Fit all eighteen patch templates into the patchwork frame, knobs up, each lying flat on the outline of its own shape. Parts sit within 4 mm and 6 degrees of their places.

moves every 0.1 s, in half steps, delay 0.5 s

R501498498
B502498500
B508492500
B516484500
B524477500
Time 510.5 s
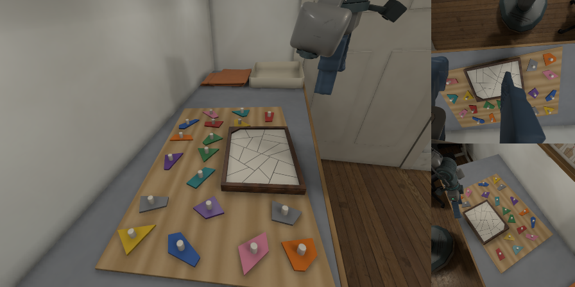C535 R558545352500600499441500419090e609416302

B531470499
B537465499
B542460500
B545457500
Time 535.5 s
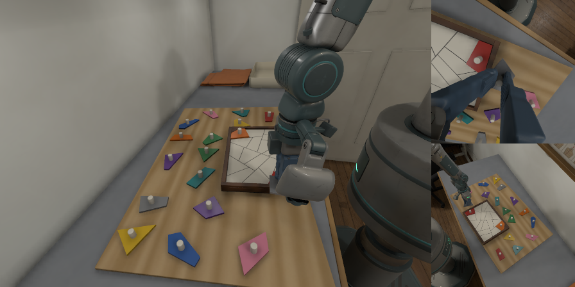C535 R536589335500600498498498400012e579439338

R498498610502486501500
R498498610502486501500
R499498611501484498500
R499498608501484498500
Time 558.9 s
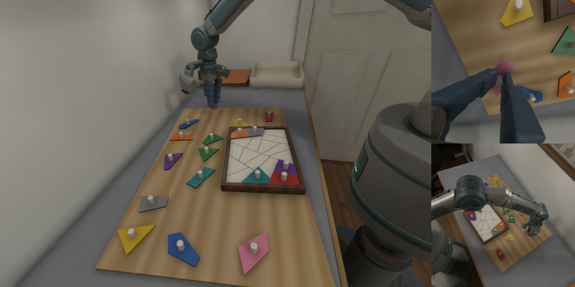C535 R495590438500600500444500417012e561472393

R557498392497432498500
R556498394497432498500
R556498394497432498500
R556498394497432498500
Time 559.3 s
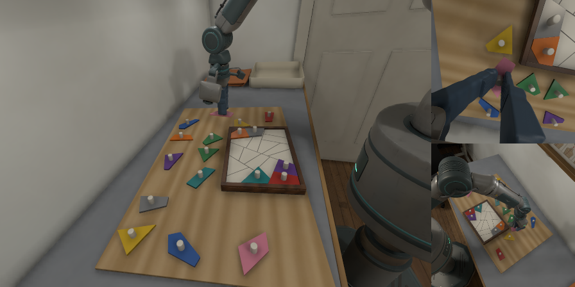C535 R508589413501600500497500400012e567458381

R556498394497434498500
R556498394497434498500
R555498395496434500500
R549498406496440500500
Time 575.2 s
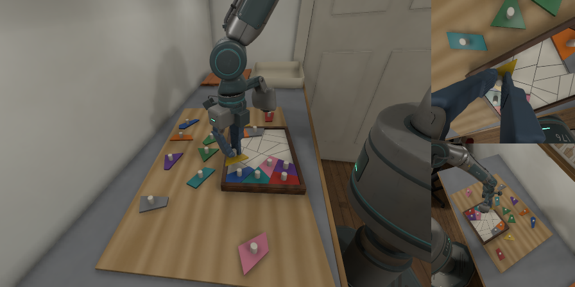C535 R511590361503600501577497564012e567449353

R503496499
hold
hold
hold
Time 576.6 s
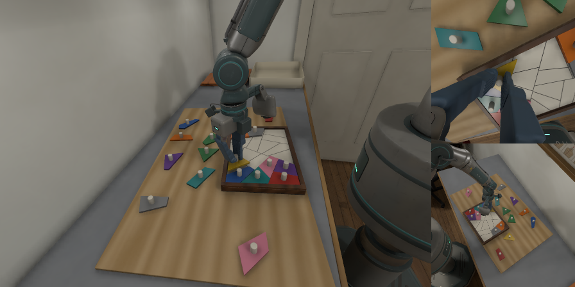C535 R512595361503600502577497564012e564451353

hold
R501500498499500502510
R501500498500500500507
hold
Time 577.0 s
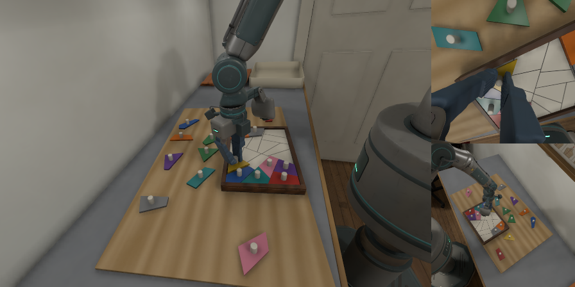C535 R511598361504600501576496565012e562453353

hold
hold
hold
hold
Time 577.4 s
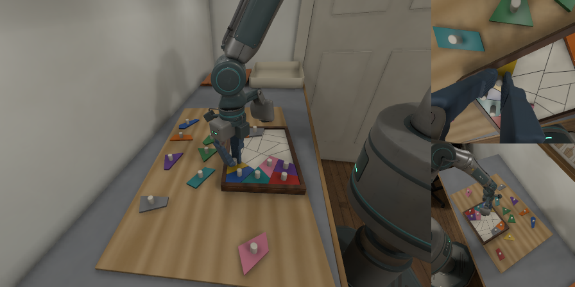C535 R511598360504600501576497565018e561453353

hold
R502476501
R502458501501500503500
R497458498501498503500
R486472492499494502504
R460486481498488499500
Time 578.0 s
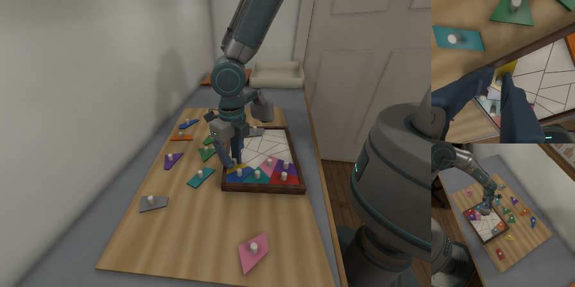C535 R511598360504600501576496565019e561454353

R436494471498482499500
R412498460499474502500
R398498453499468502500
R391498449499466502500
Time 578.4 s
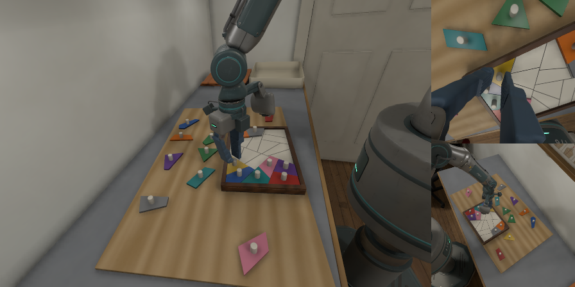C535 R510592359503600501575497566019e565450352

R391498449498468503500
R391496449498468503500
R392498450498468503500
R409508458498472503500
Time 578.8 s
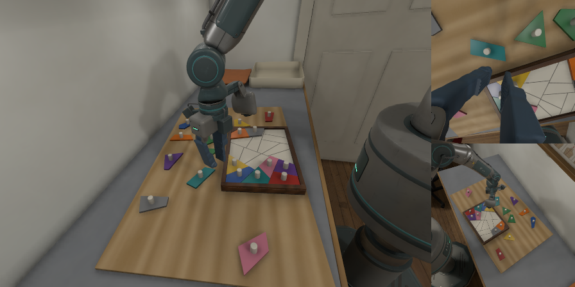C535 R494591352503600501564498577023e557458348

R429518467498478503500
R452520479498486503500
R473518486498492503500
R490508494
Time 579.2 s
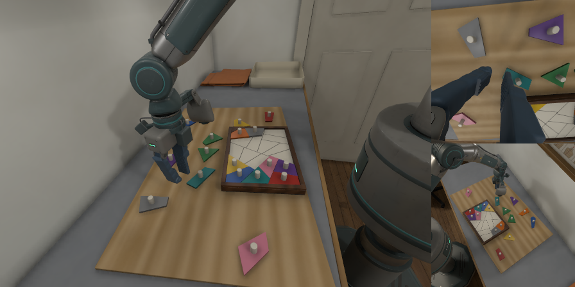C535 R469591341502600500542499591023e545473342

R498500499
hold
R503498502500500500500
hold
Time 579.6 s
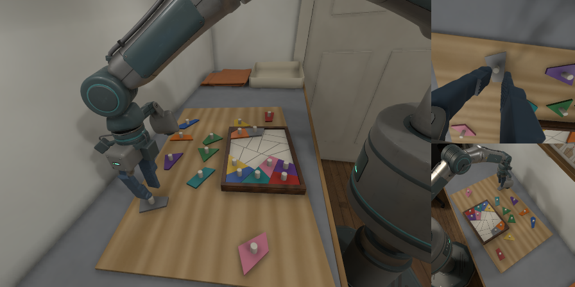C535 R455595334502600500528500596023e539486339

hold
R503516499
R503534499
R504534498
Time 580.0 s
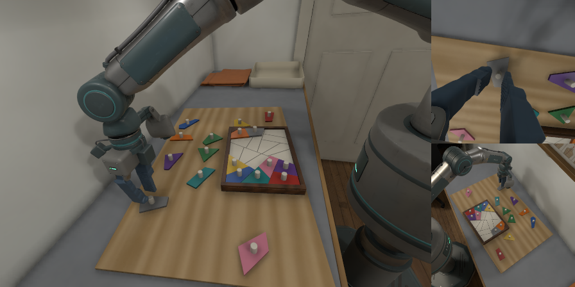C535 R454596334501600499528501596023e539487339

R502518497500500500485
R502506497
hold
hold
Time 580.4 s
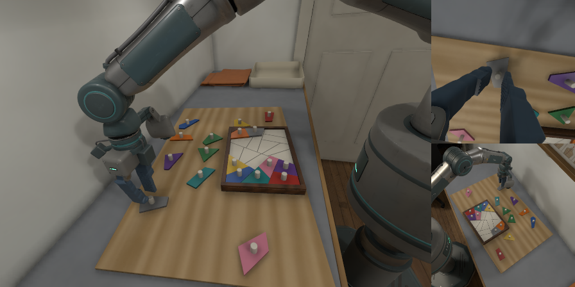C535 R454600334502600499528500596023e538490339

hold
hold
R503494499
R503480499
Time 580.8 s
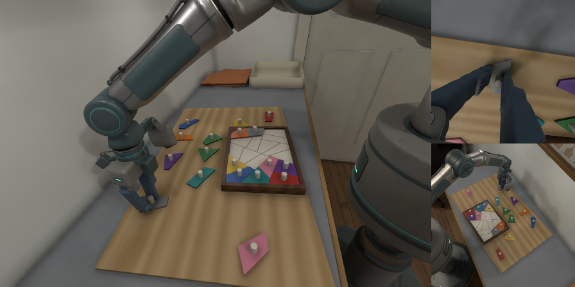C535 R454603333502600499528500596013e537492339

R504460500499502502500
R510444506499508502500
R521440512500516500500
R535452523500534500500
R552472533500552500500
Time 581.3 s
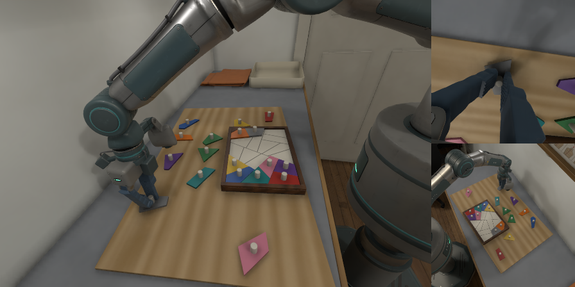C535 R454602333502600499528500596012e537491339

R569486545498568499500
R579494551498580499500
R584496554499584497500
R584496554499584497500
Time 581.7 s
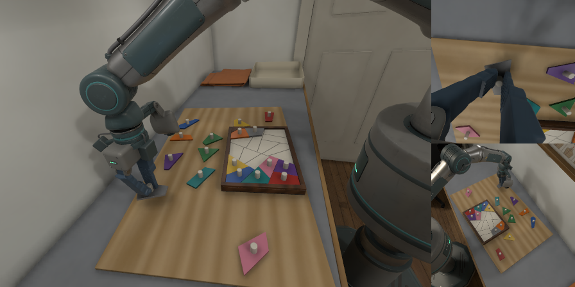C535 R458591335500600499541501591012e542480340

R585496553499584497500
R583498552499586497500
R583498552499586497500
R583498552498584499500
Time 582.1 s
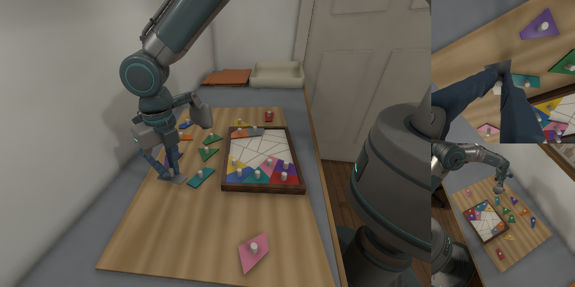C535 R473590346499600498584502554012e550466346

R583496552498584499500
R583496552499584497500
R583498552498584496500
R584498550498584499500
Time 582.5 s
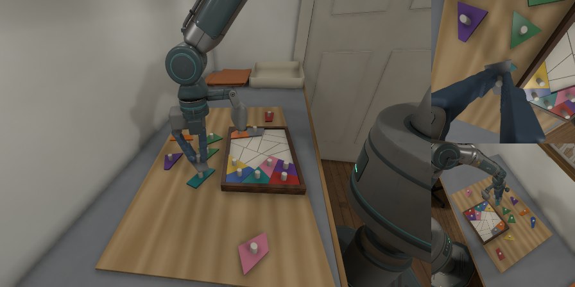C535 R493590359499600498599501483012e559456352

R584498550498584499500
R583496549499584497500
R580498550498586496500
R580498550499586497500
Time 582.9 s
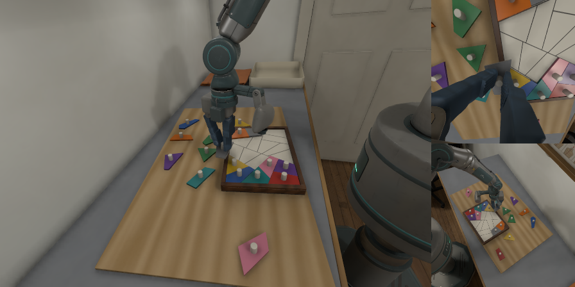C535 R509590369499600497574499433012e567449359

R582498551499584497500
R580496550499582497500
R570498544499574497500
R559498535499560497500
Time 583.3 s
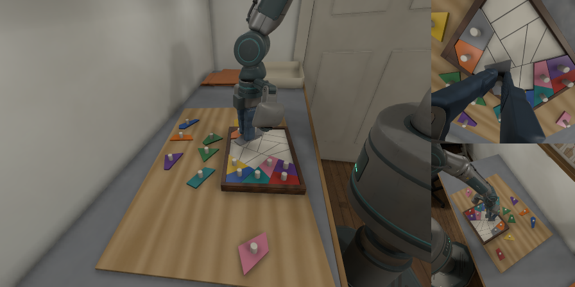C535 R526589380498600497518498402012e576443365

R540502523499540497500
R521508512500522500500
R508524502
R503532499
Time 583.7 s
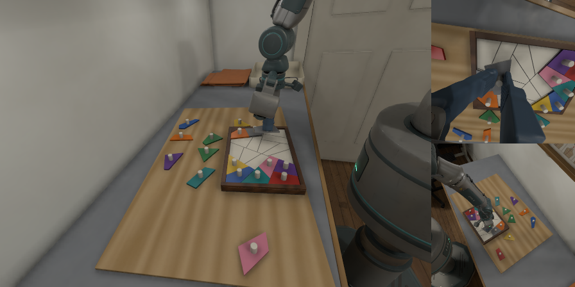C535 R543589391498600497458497409012e584440371

R500522500
hold
R503498499
hold
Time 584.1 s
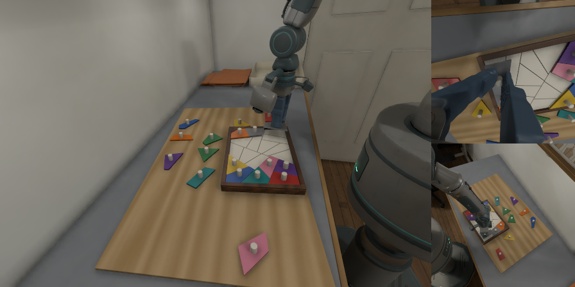C535 R548592394498600497440496420012e585441374

hold
R498496499503502511500
R497494498506502522500
R501494498507502523500
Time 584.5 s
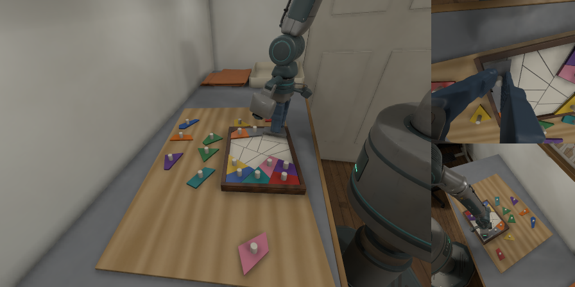C535 R548595394498600497441497420012e582443376

R502496501507502516500
hold
R502498501
hold
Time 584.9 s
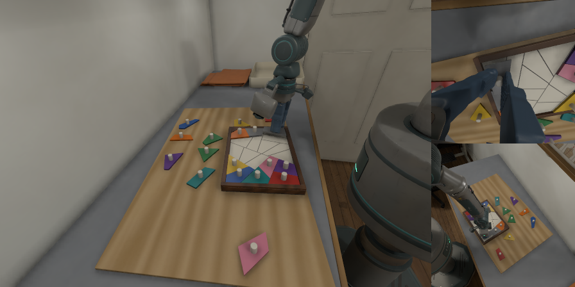C535 R548595394490600499440493420012e584442376

hold
hold
hold
hold
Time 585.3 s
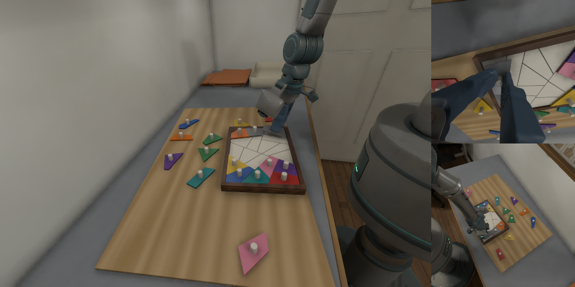C535 R548595394484599502440492420012e586441375

R502500497
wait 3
R502498497498500496500
R501500498496500491500
R503502499495500488500
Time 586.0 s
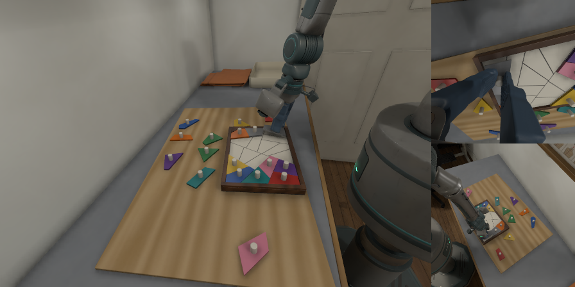C535 R548595394484599502440492420012e586441375

R504500500496500486500
R504498500496500486500
R504498500496500486500
hold
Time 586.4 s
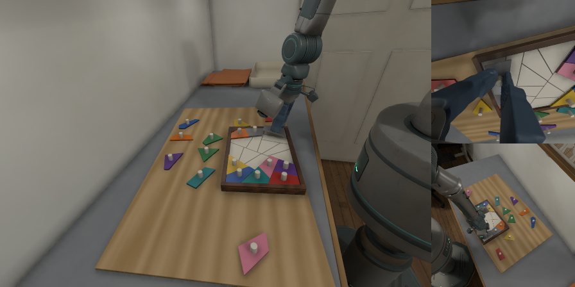C535 R548595394487599501440492421012e585441375

hold
hold
R501508498
R502516501
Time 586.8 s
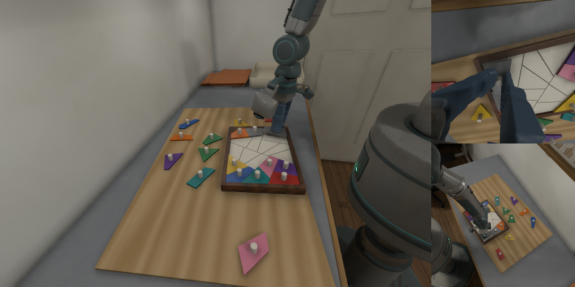C535 R548595394497600498439496421012e583443376

R503512506
R506502510
R507500509
R504500505500500500510
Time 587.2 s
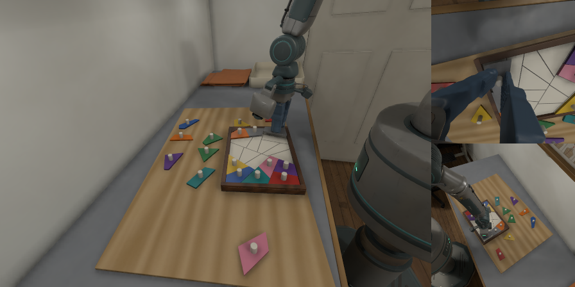C535 R548596394498600497439497421012e582443376

R502500501500500500506
hold
hold
hold
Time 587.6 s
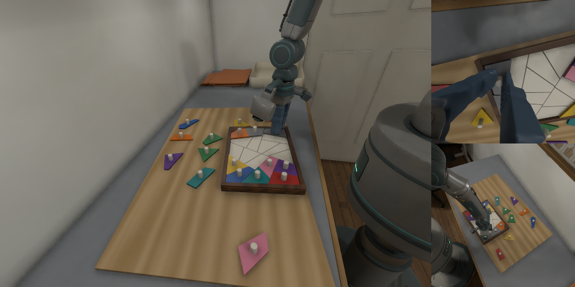C535 R549598396498600497439496421012e581445378

hold
R503476499
R503458499
R503458506501498498500
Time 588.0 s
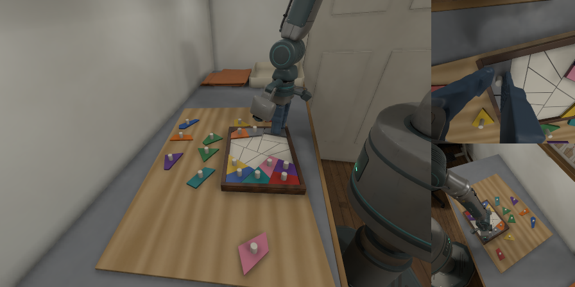C535 R549598396498600497439496421018e581445378

R503474518501496498505
R503486546501494498500
R506496573503490499500
R506498599503484499500
R510500613503482499500
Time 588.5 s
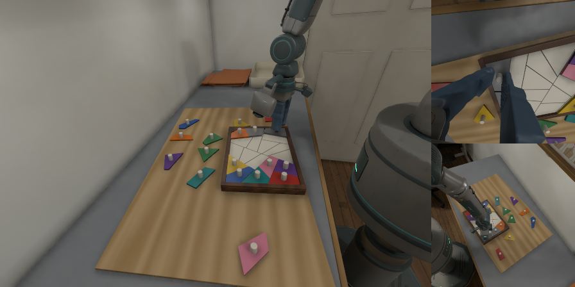C535 R549593396498600497439497421018e585441375

R509508603503484499500
R507518583504488498500
R502522555504492498500
R501518531503494499500
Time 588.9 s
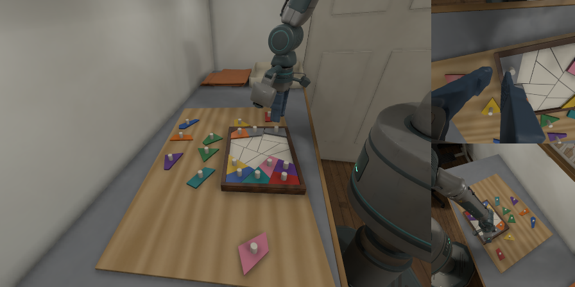C535 R550591408499600498445498417023e587442382

R502508513
hold
hold
hold
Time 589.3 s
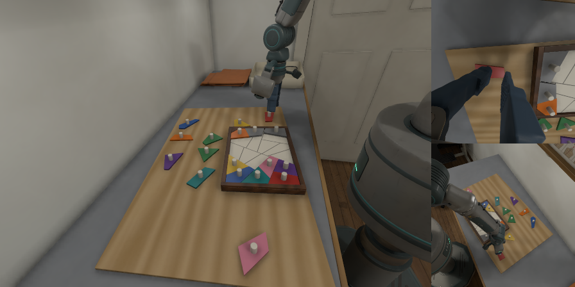C535 R551594430500600499455499411023e587449393

hold
hold
hold
R499498497
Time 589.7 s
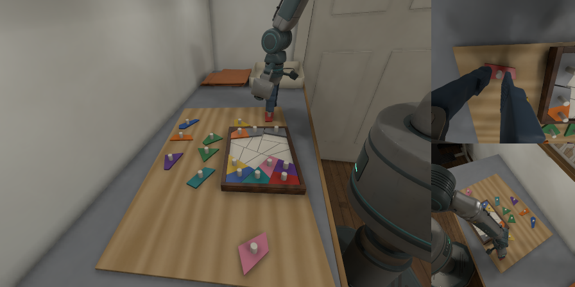C535 R551596432500600500456500410023e587450394

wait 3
R501516498
R501534498
R502534501
R502520504500500500485
R503508502
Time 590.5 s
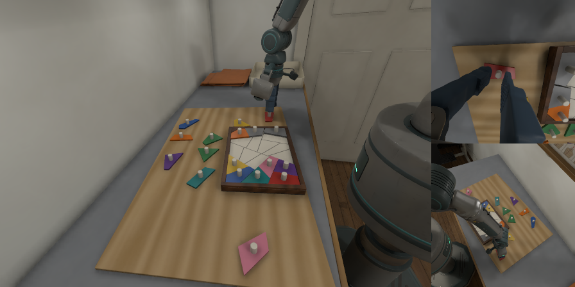C535 R551596432500600500456500410023e586450394

hold
hold
R501496498
R501480498
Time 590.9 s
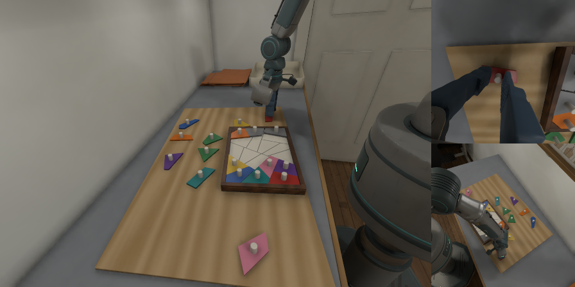C535 R551602432500600500456500410023e584454398

R502462497
R499446490500492500500
R497442482500482500500
R490454466501466498500
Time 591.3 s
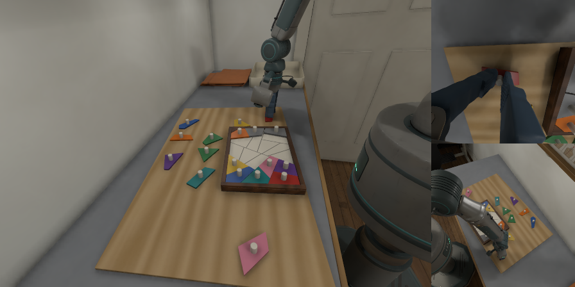C535 R551603433500600500456500410012e584454398

R484474449501448498500
R479488434499430497500
R476494423498420499500
R473496419498416499500
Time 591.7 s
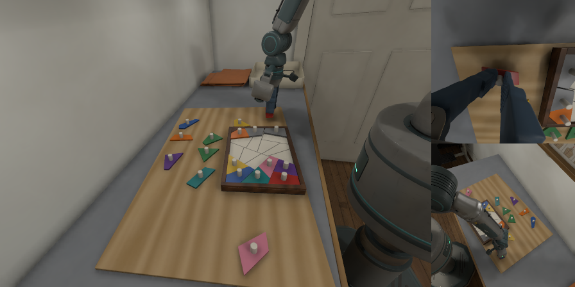C535 R551594431500600500460500409012e588448392

R476498419498414499500
R474498417498414499500
R473498419498416499500
R473498419498416499500
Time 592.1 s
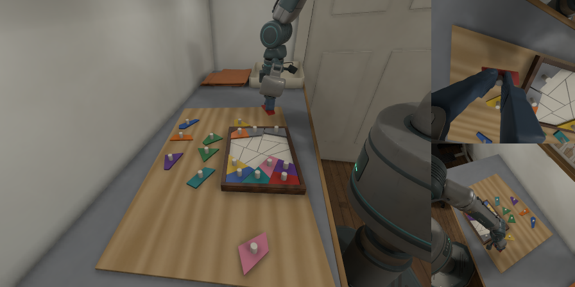C535 R547589420501600500503500400012e586444384

R473498419498416499500
R473498419497414498500
R474498417497414498500
R474498417497416498500
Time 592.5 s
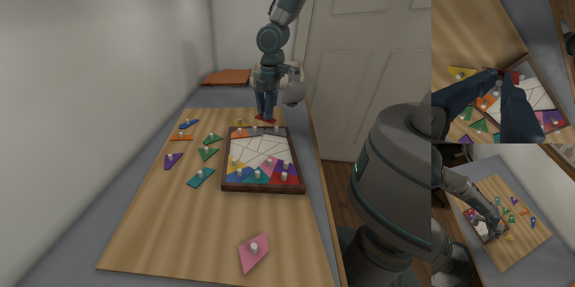C535 R541589402502600501563500423012e582442374

R473498419497418501500
R476498427497426501500
R482498440498438499500
R488502461498460499500
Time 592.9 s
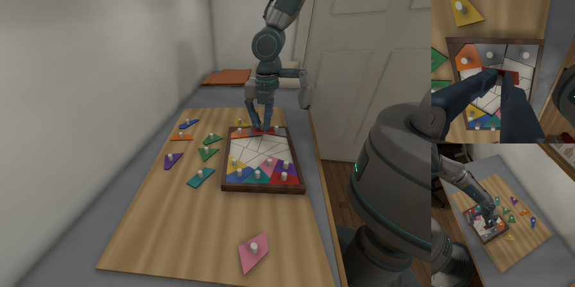C535 R535589384503600501597497477012e578442365

R495508481498478499500
R499522495
R501532498499498502500
R503522499
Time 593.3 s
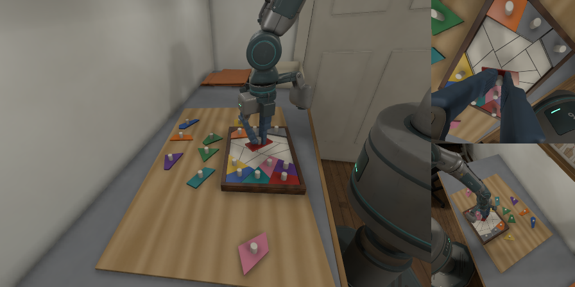C535 R529589368503600501594497535012e575442356

hold
hold
R502498501
hold
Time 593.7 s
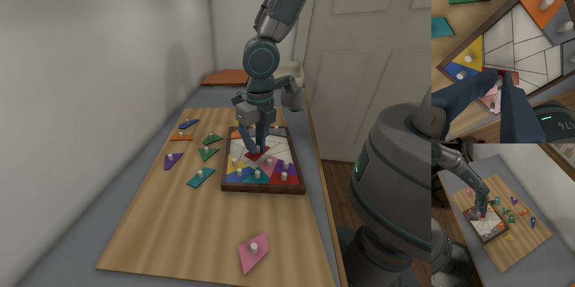C535 R528593364504600501587496549012e571445355

R502508501500502500500
R503516499501504498500
R502512497
R501502494500502500500
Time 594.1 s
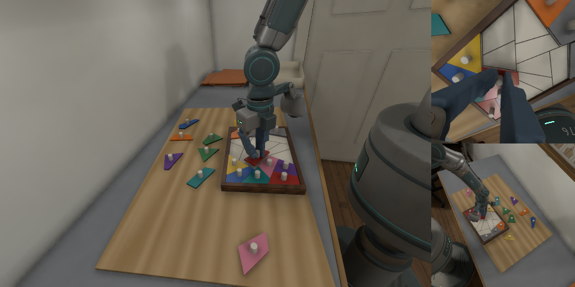C535 R528595363503600501587497549012e571446355

R503498495
R502500497500500500510
R501500498500500500507
hold
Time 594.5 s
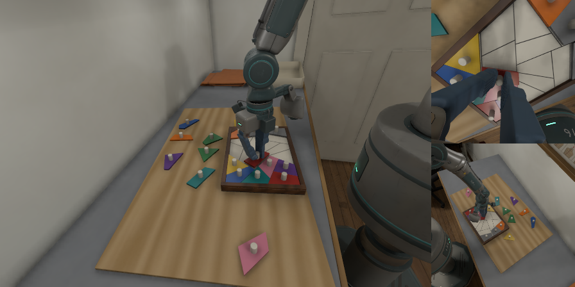C535 R528598363504600501588496548012e568448355

hold
hold
hold
hold
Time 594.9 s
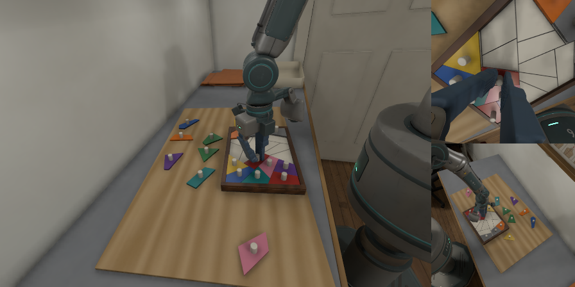C535 R528598363504600501588495547020e568448355

hold
R503478499
R504458498
R504458493499500502500
R499472483499498502504
R492486455
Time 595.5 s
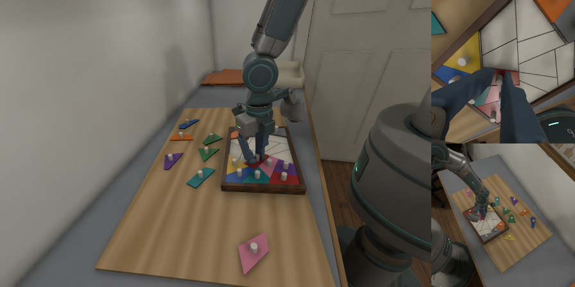C535 R528598363504600501588496547019e568448355

R486494429499498502500
R484498402499496502500
R481498387497494501500
R479498378497494501500
